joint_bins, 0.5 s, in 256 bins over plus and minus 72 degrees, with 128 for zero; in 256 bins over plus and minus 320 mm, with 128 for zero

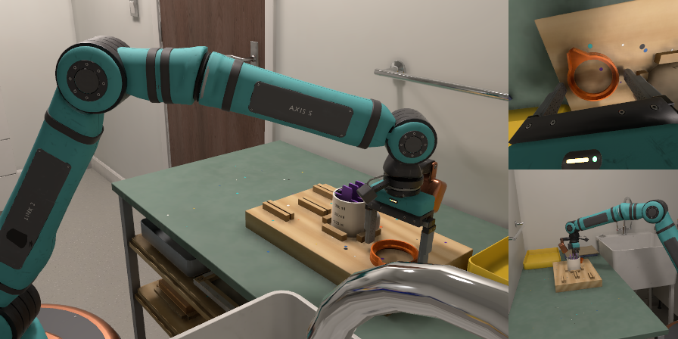R joints -23 24 81 0 74 -46, 822 329 71, 0 0 -100, -94 35 0, 106. Base. Camera 983 -550 574, -43 82 -37, 89 46 -1

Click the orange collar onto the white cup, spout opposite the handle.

128 128 129 128 127 128 157 128 128 128
